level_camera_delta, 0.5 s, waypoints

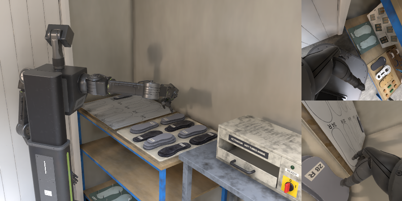R 114 897 2177, 30 93 22, -58 -1 82, 47, tips 13 -1 105, 13 80 106, 6 37 62, -9 34 55, -18 33 50. L -482 1334 2039, 82 48 -31, 20 -75 -63, 81, tips 13 10 103, 18 -89 104, 3 -90 105, -10 -90 102, -24 -88 86. Base. Camera 1804, 0 36 93, 100 0 0

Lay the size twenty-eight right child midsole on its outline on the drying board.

R533500460498501503499t500500500i500500500m500500500r500500500l500500500 L500500500500500500500t500500500r500500500l500500500 B500500500
